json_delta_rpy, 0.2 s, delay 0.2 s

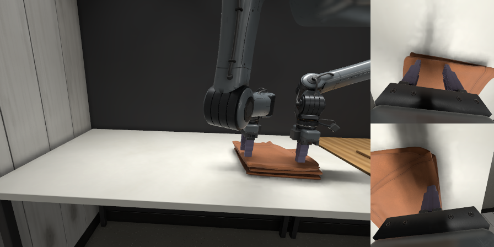R 265 -55 77, 0 0 -100, -100 -2 0, 0. L 321 136 77, 0 0 -100, 100 2 0, 56. Base. Camera -417 344 380, 96 6 -26, 7 -100 2

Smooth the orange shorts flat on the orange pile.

{"right": {"position": {"x": 5.7, "y": 0.0, "z": 28.4}, "rotation": {"roll": 0.2, "pitch": -2.3, "yaw": 0.0}, "grip": 0.38}, "left": {"position": {"x": -7.9, "y": -0.2, "z": 28.5}, "rotation": {"roll": -0.1, "pitch": -2.4, "yaw": 0.0}, "grip": 0.70}}
